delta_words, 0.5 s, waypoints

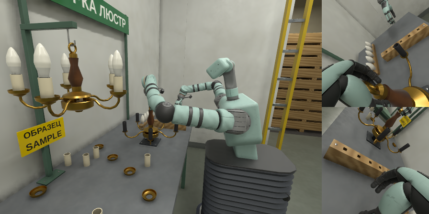R 162 377 1418, 0 100 0, -71 0 -71, 46, tips 13 10 105, 20 68 105, 5 68 106. L -59 258 1019, 0 100 -1, 8 -1 -100, 32, tips 12 -17 104, 20 -62 105, 5 -62 105. Base. Camera 498, 0 24 97, 100 -2 0

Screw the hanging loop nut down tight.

R down 1 away 1 open 1t500499500i500500500m500500500 L right 1 ccw 55 open 1t500500500i500499500m500500500 B500500500
